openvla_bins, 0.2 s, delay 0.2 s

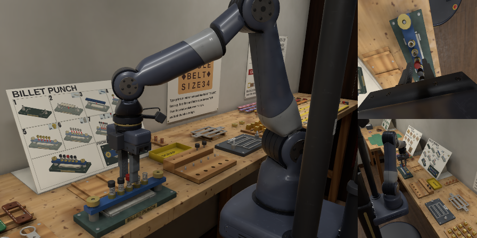R -122 136 730, -3 97 25, 74 19 -64, 27. Base. Camera 413, 3 -97 -26

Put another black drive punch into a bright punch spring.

137 111 140 128 128 128 63 128 128 128
